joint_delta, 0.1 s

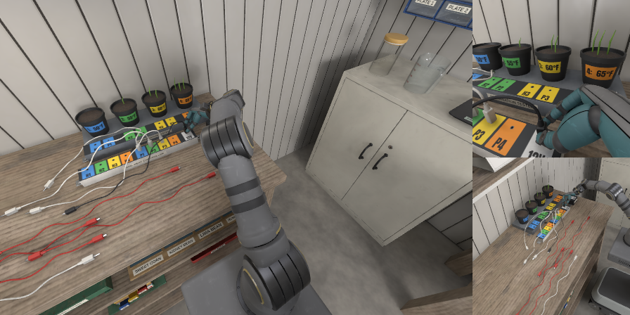R joints -1 46 -33 76 86 68 -45, 619 -26 56, -2 72 -69, 100 1 -2, 2, tips 11 28 105, 15 47 106, 6 38 53. Torso joints 481. Base. Head -30 49. Camera 7 119 571, 57 -34 -75, -51 -86 0

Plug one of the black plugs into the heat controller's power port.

R443464462520438439491502t500498500i500500500m500500500 B500500500
